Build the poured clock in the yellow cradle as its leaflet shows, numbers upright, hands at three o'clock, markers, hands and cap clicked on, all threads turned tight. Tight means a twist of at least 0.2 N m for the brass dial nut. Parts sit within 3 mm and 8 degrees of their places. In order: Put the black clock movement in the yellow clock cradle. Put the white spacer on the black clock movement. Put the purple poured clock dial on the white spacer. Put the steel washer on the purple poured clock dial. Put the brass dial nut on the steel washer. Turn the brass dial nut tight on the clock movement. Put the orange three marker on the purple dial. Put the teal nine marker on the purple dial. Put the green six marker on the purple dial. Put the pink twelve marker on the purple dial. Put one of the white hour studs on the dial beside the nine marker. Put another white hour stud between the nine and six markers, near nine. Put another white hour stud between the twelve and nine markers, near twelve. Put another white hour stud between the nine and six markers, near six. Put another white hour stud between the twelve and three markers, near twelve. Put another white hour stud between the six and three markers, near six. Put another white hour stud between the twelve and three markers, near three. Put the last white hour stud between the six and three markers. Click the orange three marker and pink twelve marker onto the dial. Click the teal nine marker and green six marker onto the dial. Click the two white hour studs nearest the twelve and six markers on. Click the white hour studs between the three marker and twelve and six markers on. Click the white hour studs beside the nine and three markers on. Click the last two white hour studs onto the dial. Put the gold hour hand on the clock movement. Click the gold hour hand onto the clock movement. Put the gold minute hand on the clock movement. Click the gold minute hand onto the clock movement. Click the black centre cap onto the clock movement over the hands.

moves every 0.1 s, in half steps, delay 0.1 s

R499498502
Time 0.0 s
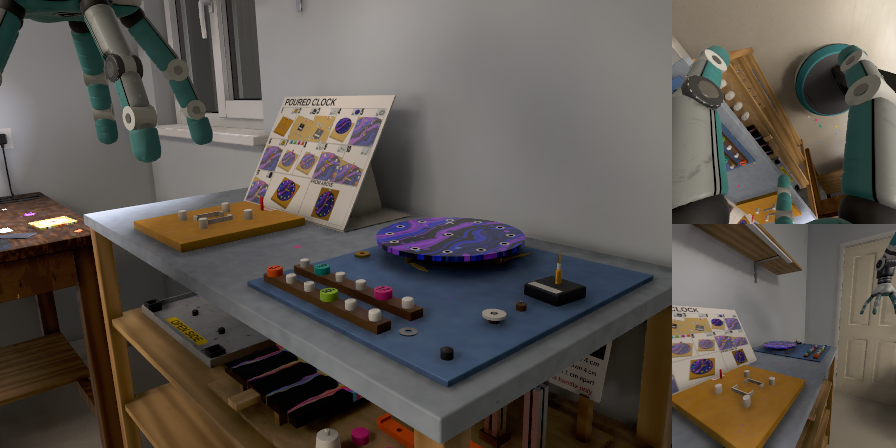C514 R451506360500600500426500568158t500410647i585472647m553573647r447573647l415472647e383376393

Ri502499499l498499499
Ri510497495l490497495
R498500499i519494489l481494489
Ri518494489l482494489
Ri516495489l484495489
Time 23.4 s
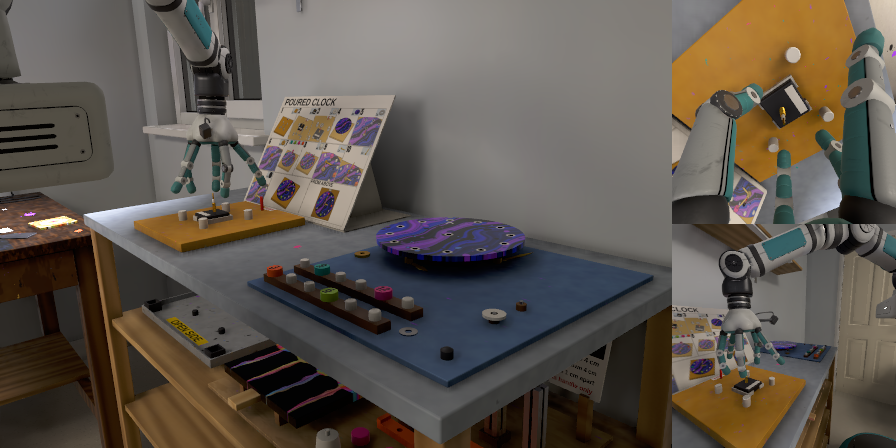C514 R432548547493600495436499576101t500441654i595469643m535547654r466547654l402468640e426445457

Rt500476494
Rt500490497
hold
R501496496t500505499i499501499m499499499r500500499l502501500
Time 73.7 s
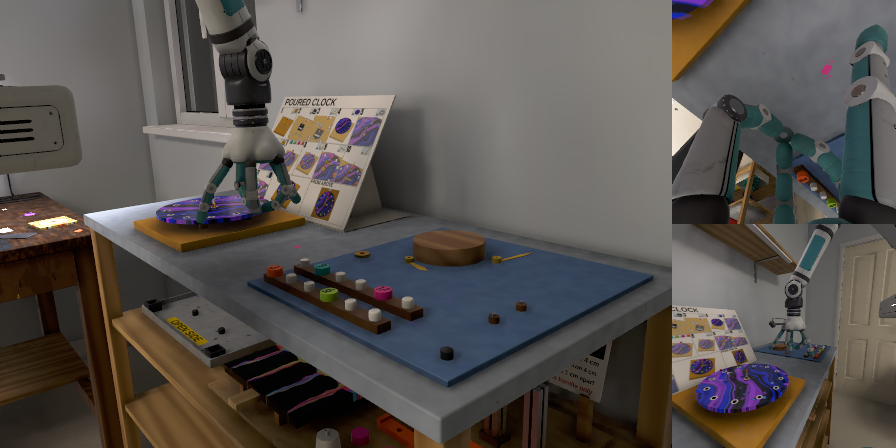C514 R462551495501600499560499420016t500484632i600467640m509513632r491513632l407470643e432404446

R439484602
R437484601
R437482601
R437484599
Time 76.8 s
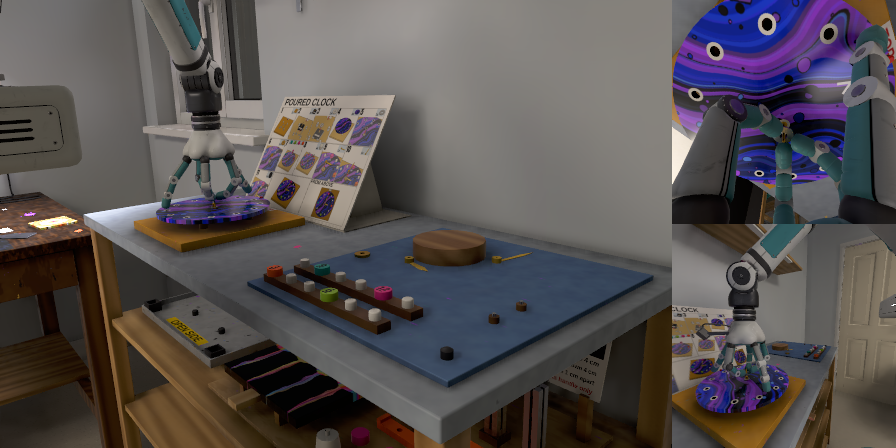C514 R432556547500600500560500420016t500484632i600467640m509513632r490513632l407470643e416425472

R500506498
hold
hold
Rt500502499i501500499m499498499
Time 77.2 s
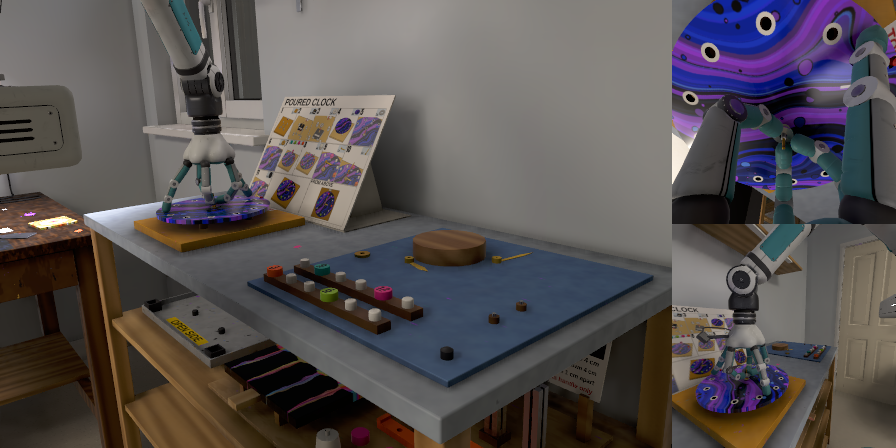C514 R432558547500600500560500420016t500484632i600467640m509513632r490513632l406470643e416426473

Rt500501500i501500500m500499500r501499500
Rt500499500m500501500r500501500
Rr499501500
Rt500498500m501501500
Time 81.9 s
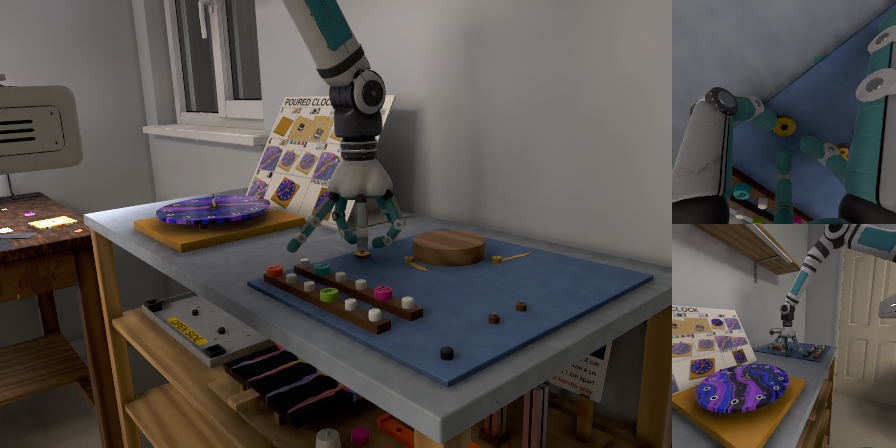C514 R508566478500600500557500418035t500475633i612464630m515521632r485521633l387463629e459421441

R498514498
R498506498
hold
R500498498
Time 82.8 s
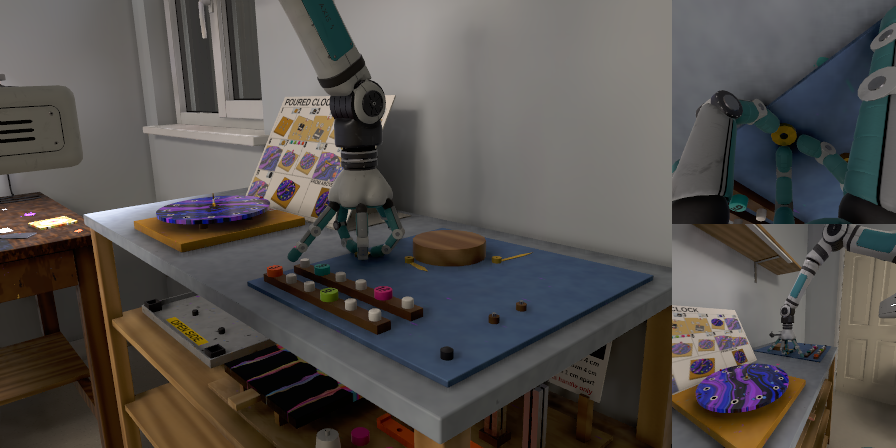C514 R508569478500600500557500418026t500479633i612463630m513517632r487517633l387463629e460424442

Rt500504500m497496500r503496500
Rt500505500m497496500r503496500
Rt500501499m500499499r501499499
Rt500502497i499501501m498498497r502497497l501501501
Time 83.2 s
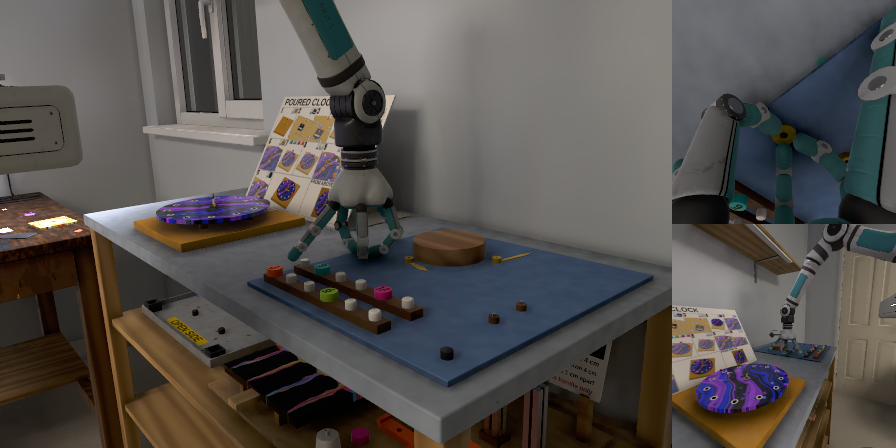C514 R508569478500600500557500418020t500482634i613463629m511515634r489515634l387463629e460424442

Rt500503497i497501503m498497497l504501503
Ri495502505m498498498l506502505
Ri494502505l506502505
Ri493502505l506502505
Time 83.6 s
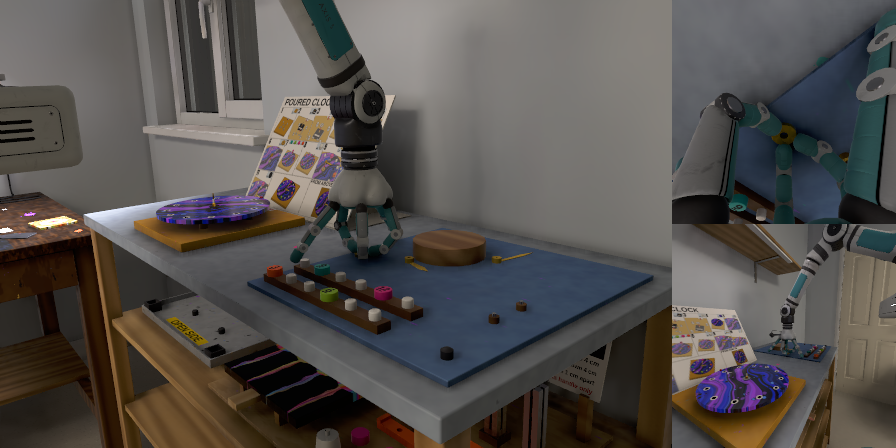C514 R508569478500600500557500418020t500482632i609465633m511515633r489515633l392465633e460424442

Ri494502505l506502505
Ri494502504l506502504
R498498498i494502504l506502504
R498486498l506502504
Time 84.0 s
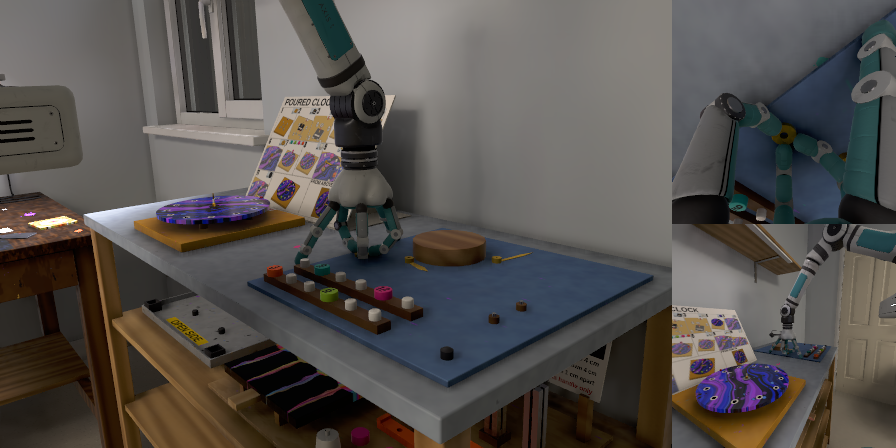C514 R508569478500600500557500418020t500482633i602467638m511515633r489515633l399467639e460424442

R494474499i494502504l507502504
R470468511i494502504
R441466527
R416468543m497498498l504501502
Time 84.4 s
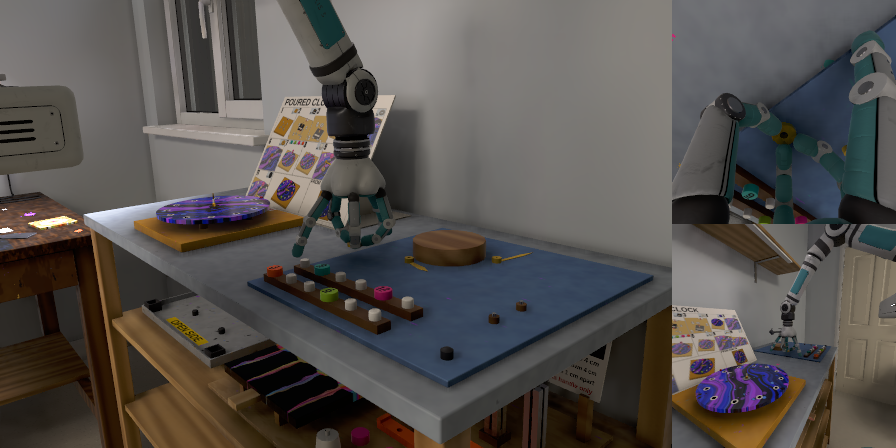C514 R503564480500600500557500418020t500482633i596469642m511515633r489515633l406469643e457420442

R398472554
R393476562
R394478566
R400480569t500504497m498497497r503496497l501501501
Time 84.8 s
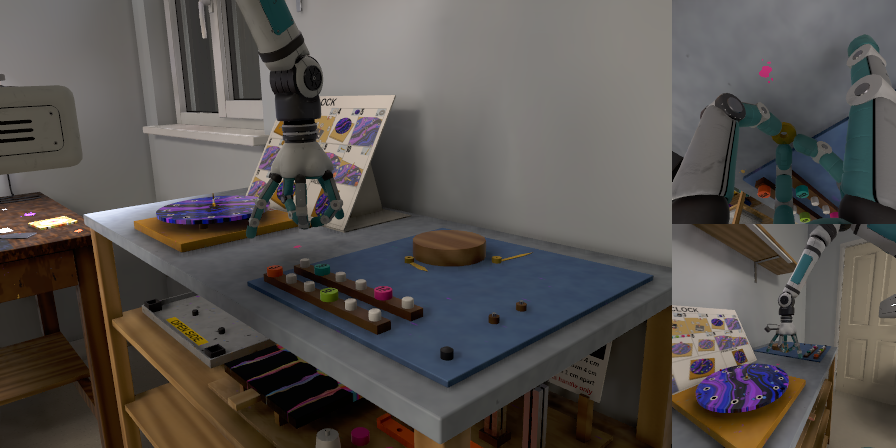C514 R481558493500600500557500418020t500482633i594469643m511515633r489515633l409470644e444413448

R403478573t500505497i499500500m497496497l502501501
R406478578t500505496
R408478582t500503497m498497498r502497498
R413478587t500504497i498501501
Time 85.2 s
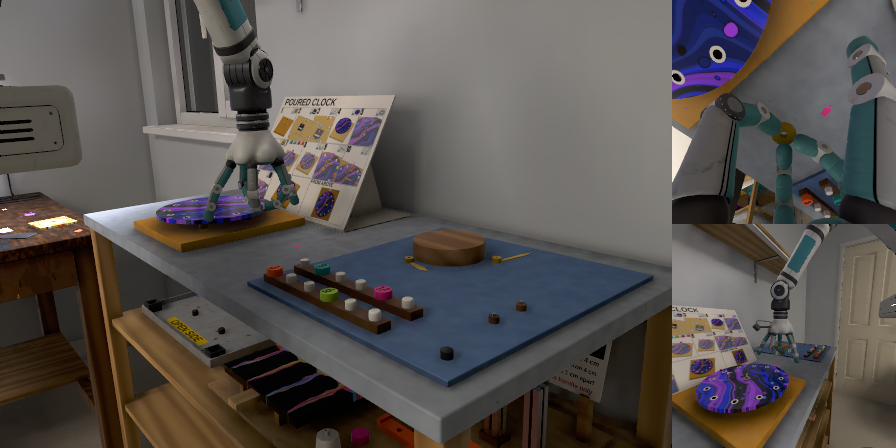C514 R459554511500600500557499418020t500482633i593470644m511515632r489515633l411471645e431410455

R419478590i497501501m497496497r503496497
R422480593m498497498
R428480594i498501501r502497498
R440486585l499500500
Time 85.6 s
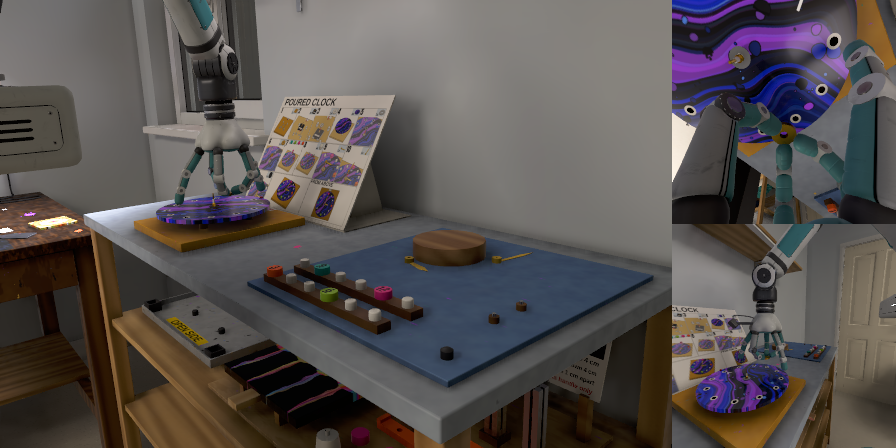C514 R441550532500600499557499418020t500482632i590471645m511515632r490515633l411471645e421414462

R454490572
R472498548
R486506524
R493506507i501500499l500500499
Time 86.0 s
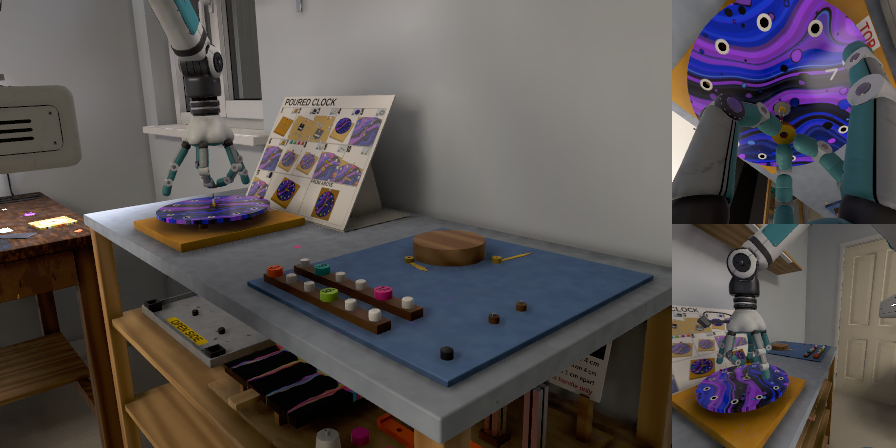C514 R432549546500600499557499418020t500482632i589471645m511515632r490515633l410471645e415420469

hold
hold
hold
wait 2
R501502496
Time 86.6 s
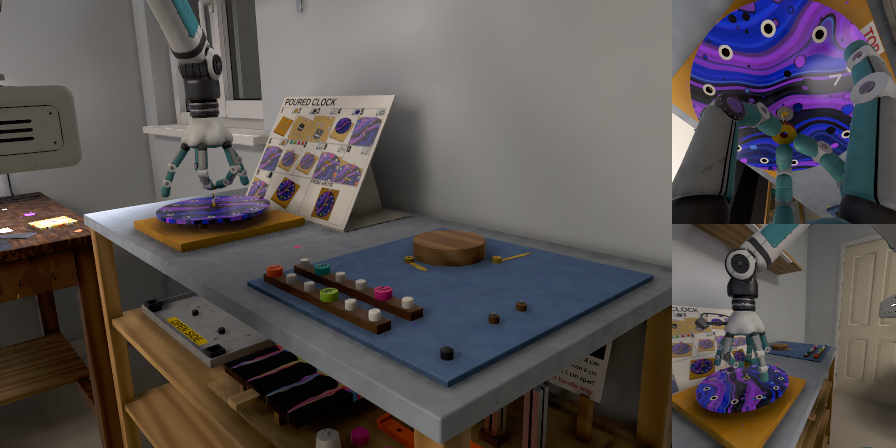C514 R432550547500600500557500418020t500482632i590471644m511515632r490515633l410471644e415422470

R503508496
R503512496
R500514498
R498514498
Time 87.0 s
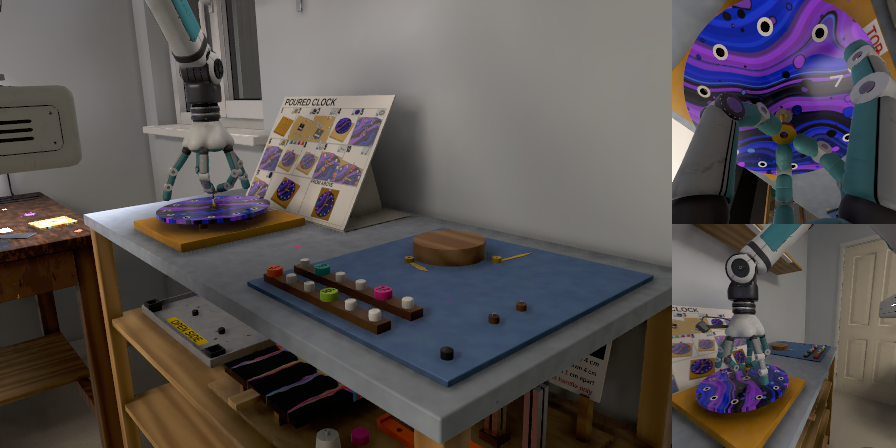C514 R432552547500600500557500418020t500482632i590471644m511515632r490515633l410471644e415423470

R498514498
R500514498
R501512496
R499508496
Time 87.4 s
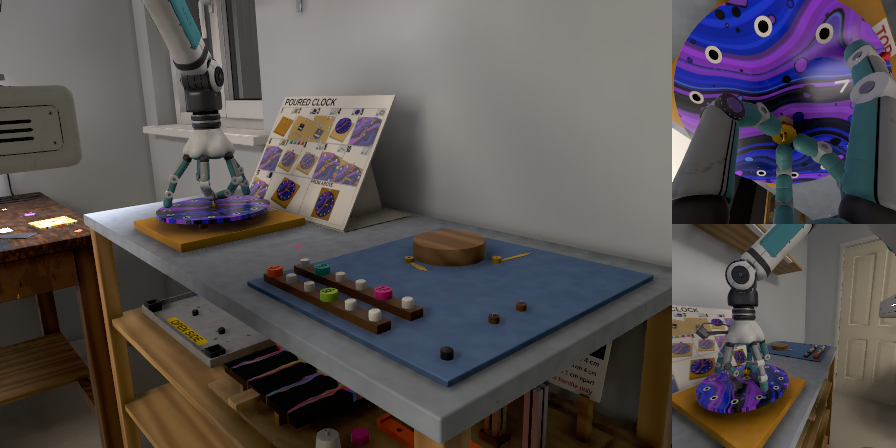C514 R432556547500600500557500418020t500482632i590471644m511515632r490515633l410471644e416425472

R499504496
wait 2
R500498498
hold
Rt500503498m499498498r501498498
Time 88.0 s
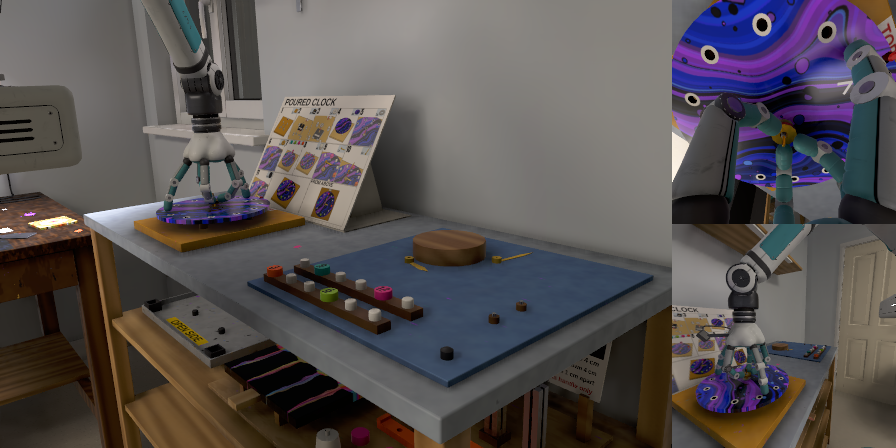C514 R432557547500600500557500418020t500482632i590471644m511515632r490515633l410471644e416426472

Rt500501499m499499499r500499499
Rt500499500m500501500r500501500
Rm501501500
Rt500498500r499501500
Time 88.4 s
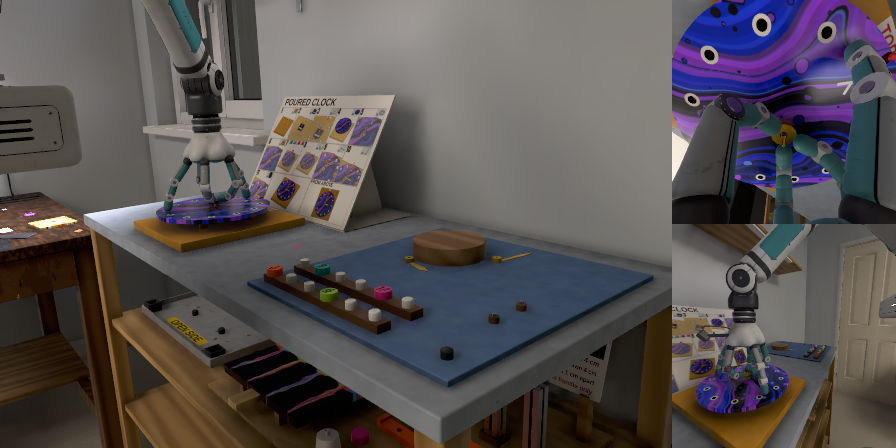C514 R432557547500600500557500418021t500482632i590471644m511515632r489515633l410471644e416426472

Rt500497500i507497496m502503500r498503500l492498496
Rt500495500i515495491m503504500r497504500l485495491
hold
Ri511496493r498502500l489496492
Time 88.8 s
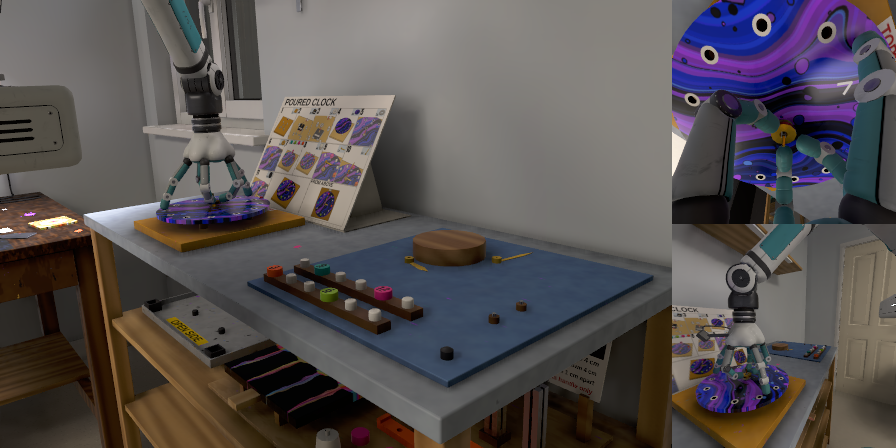C514 R432557547500600500557500418028t500478632i600468639m513518632r487518632l400468639e416426472

Ri508497494l492497494
Ri507498494l494498495
R499488496l495498496
R499478496i503499497l496499497
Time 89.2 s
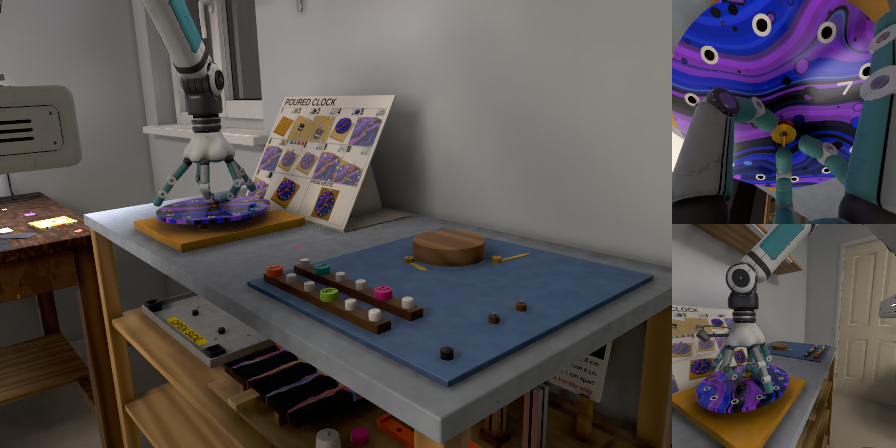C514 R432557547500600500557500418032t500476632i610464632m514519632r486519633l391464632e416426472

R500474498i502499498
R500476498
hold
R500494498
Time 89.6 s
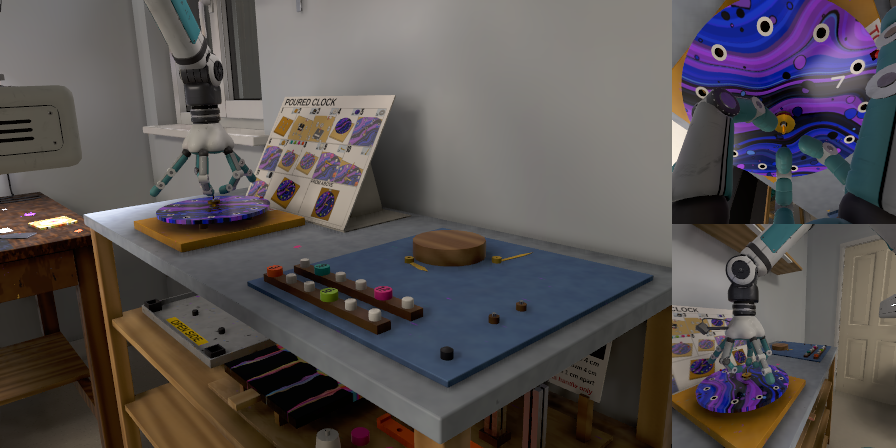C514 R432552547500600500557500418032t500476632i612463629m514519632r486519633l387463629e415423471

hold
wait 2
Rt500492506i497501503m505506506r495507506l504501503
Rt500475515i488504510m516523516r483523516l512504510
Rt500449516i479507515m529540516r471540516l521507514
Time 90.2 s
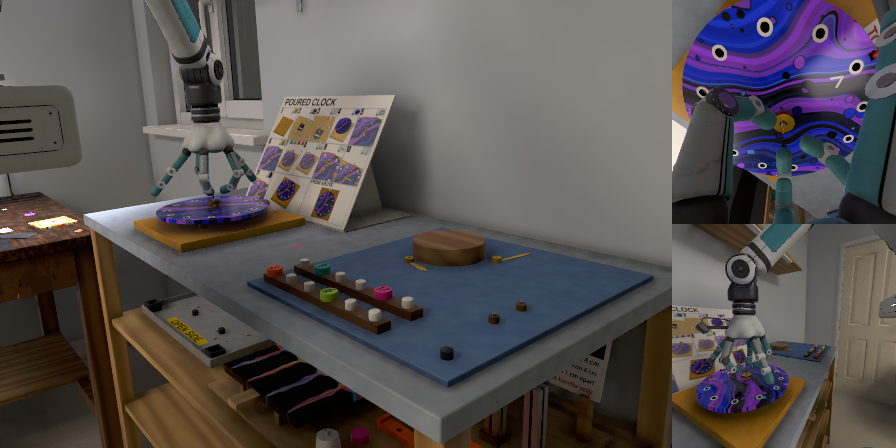C514 R432552547500600500557500418040t500472636i611464630m517522636r484523636l390464631e415423471

Rt500449508i477508514m530541508r470541508l522507513
Rt500463500i483506509m524533499r476532499l517505509
Rt500480496i491503504r487518496
hold
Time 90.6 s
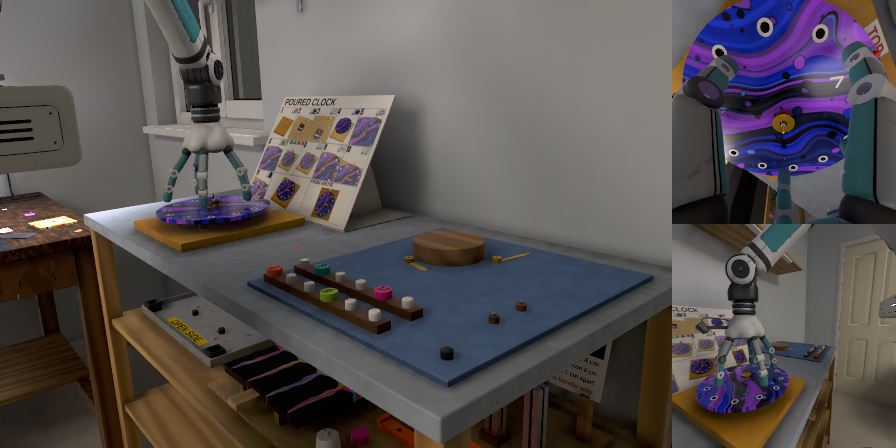C514 R432552547500600500557500418152t500416648i588472646m550568648r450568648l412471646e415423471

hold
hold
R498498498500466500500t500505500i498501500m499499500r501499500l502501500
R498498498500434500500t500511500i495502500m497496500r503496500l505502500
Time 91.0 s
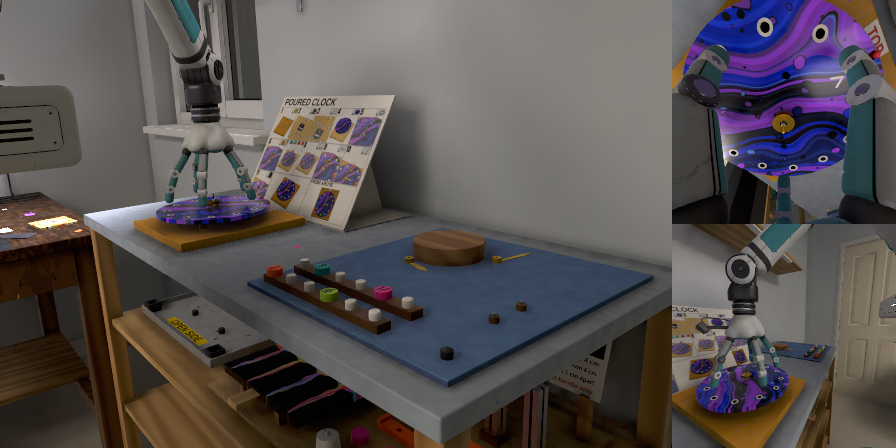C514 R432552547500600500560500420158t500410646i586472646m553572647r447572647l415472647e415423471

R501498496500424500500t500513500i492502500m495493500r505493500l508503500
R501498496500422500500t500510500i490503500m494492500r506492500l509503500
R500496498500422500500t500507500i490503500m494492499r506492500l509503499
R498496498500422500500t500505500i490503500m494492499r506491500l510503499
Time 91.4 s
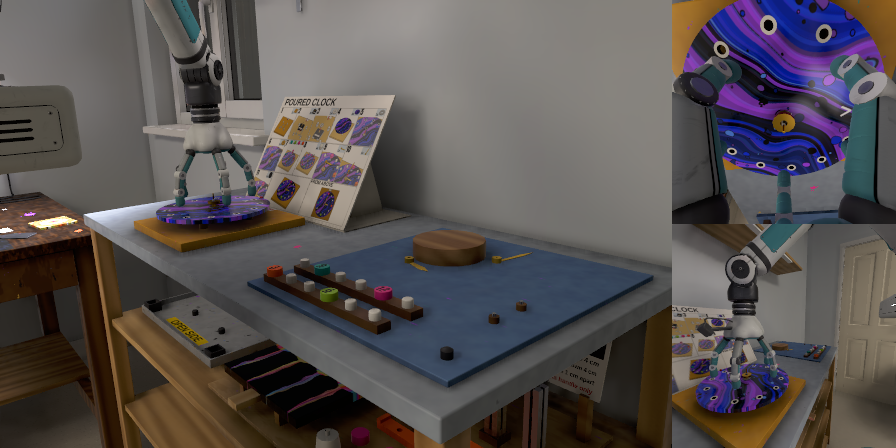C514 R432552547500600500592500460143t500423647i577475647m547565647r453565647l423475647e415423471

R498498498502422500500i490503500m494492500r506491500l510503500
R501498496502422500500t500504500i489503500m494492500r507491500l510503500
R501498496500424500500t500505500i489504500m494491500r507491500l511503500
R500498498500424500500t500507500i489504500m493491500r507491500l511504500
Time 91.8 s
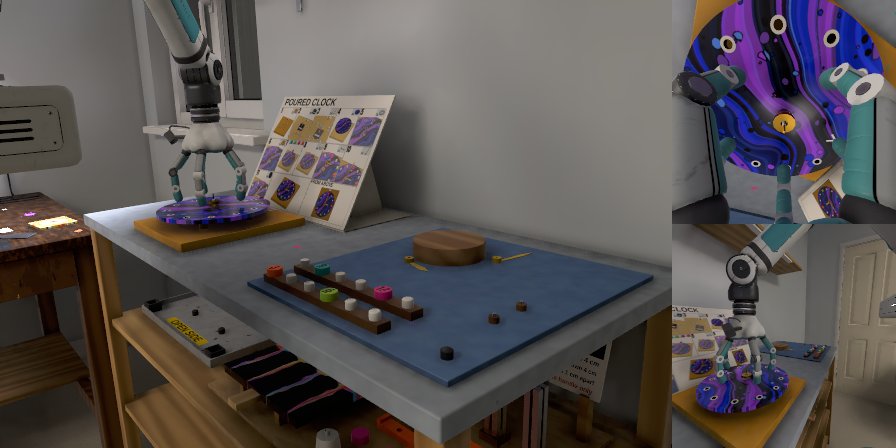C514 R432552547500600500598500520122t500429647i565479647m540556647r460555647l435479647e415423471

R498498498500422500500t500508500i489504500m493491500r507491500l511504500
R498498498500422500500t500508500i489504500m493491500r507491500l511504500
R500498498500422500500t500508500i489504500m493490500r507490500l511504500
R500498498500422500500t500508500i489504500m493490500r507490500l511504500
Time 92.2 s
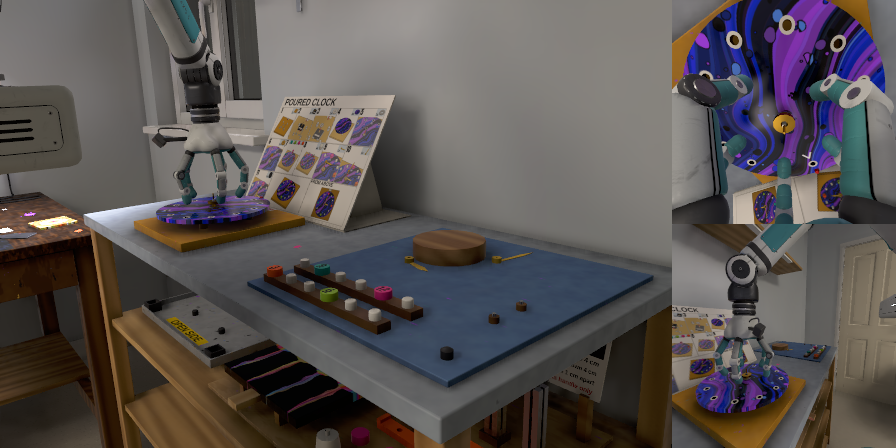C514 R432552547500600500564500577095t500439647i550484647m531543647r469543647l450484647e415423471

R501498496500424500500t500509500i489503500m493490500r507490500l511504500
R499498496500424500500t500510500i488503500m493490500r507490500l512503500
R498498498500422500500t500510500i488503500m493490500r507490500l512503500
R500498498500422500500t500511500i488504500m493490500r507490500l512503500
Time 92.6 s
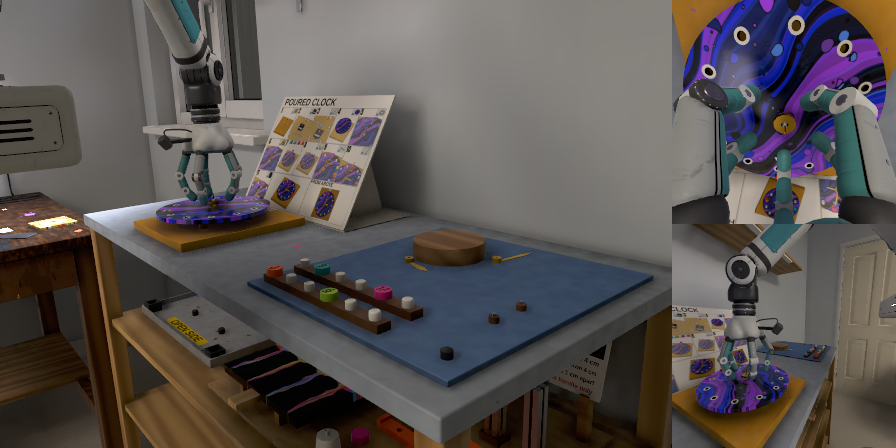C514 R432552547500600500509500600069t500451647i537488647m523532647r477531647l463488647e415423471

R500498498500422500500t500511500i489504500m493490500r507491500l511504500
R501496496500422500500t500511500i495502500m497495500r504495500l505502500
R499496496500422500500t500511500i495502500m497496500r503496500l505502500
R498498498500424500500t500511500
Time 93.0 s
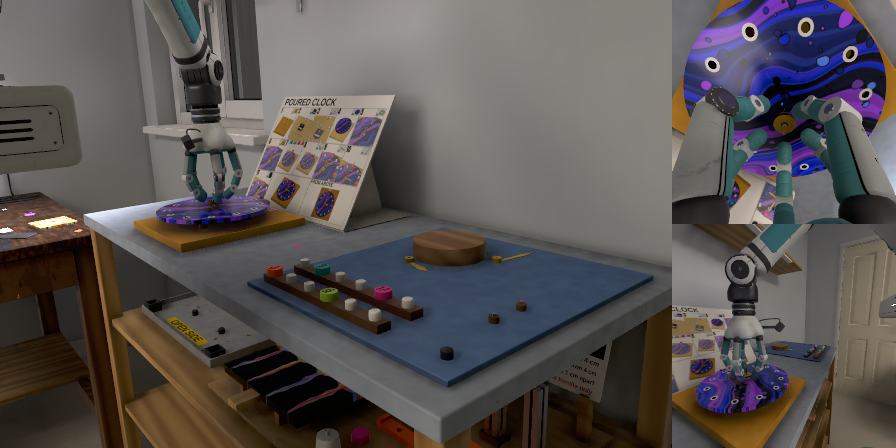C514 R432552547500600500457500590046t500463647i526491647m517523647r484522647l473491647e415423471

R498498498502424500500t500503499i493502498m496495498r504495498l506502498
R501498496502422500500t500512494i482506490m488484490r511484490l519506490
R501498496500422500500t500503500i501500500m500500499r499500500l499500500
R500498498500422498500t500505499i496501498m497496498r502496498l504501498
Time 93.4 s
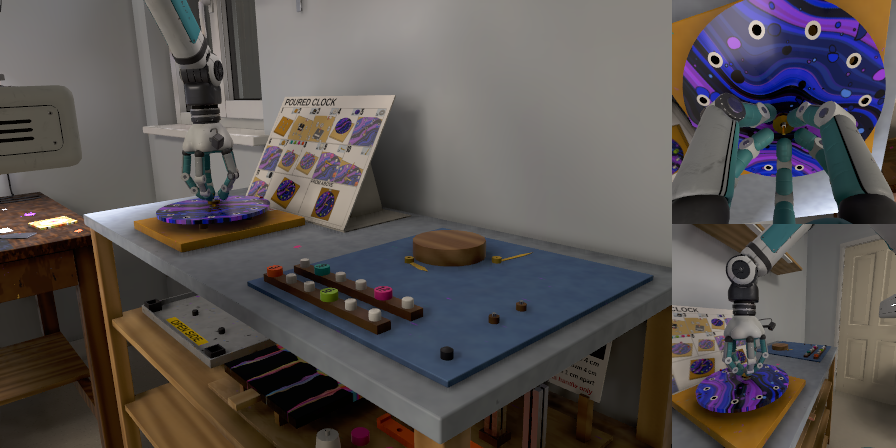C514 R432552547500600500410500544021t500476644i515495642m509513642r491512643l485495642e415423471

R498498498500422498500t500510496i489503494m493491494r507491494l511504494
R498498498500422500500t500498501i506498502m504505503r496506502l494498502
R500498498500422500500t500496503i510497504l491497504
R501498496500422500500
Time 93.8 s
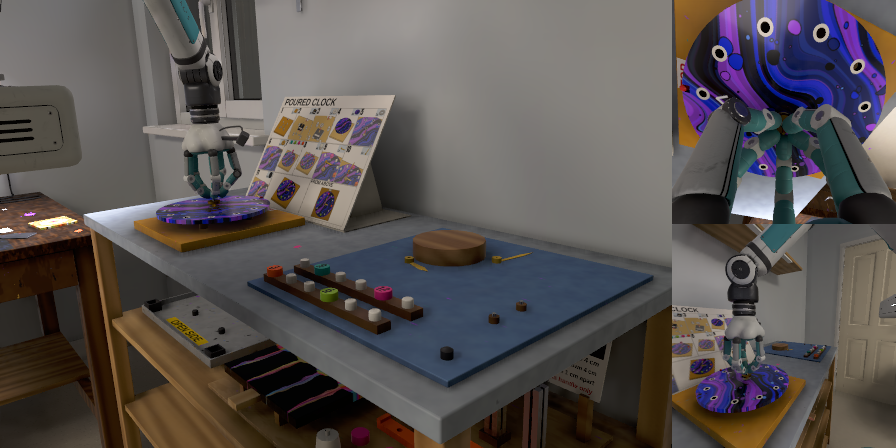C514 R432553547500600500401500485019t500479644i515495643m509513643r491513643l485495643e415423471

R501498496500422500500
R500496498500428500500
R498496498500456500500
R498498498
